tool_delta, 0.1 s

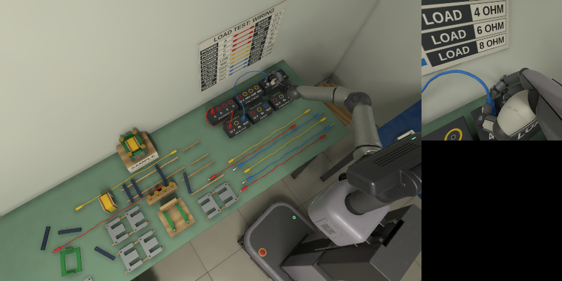R 288 1247 877, -76 60 25, 32 2 95, 1, tips 15 29 90, 17 46 91, 5 37 53, -8 35 48. Base. Camera 1329, 1 92 40, 100 -1 0

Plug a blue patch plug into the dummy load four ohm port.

R495497502500500500499t501508496i501492496m500501499r500500500 B500500500
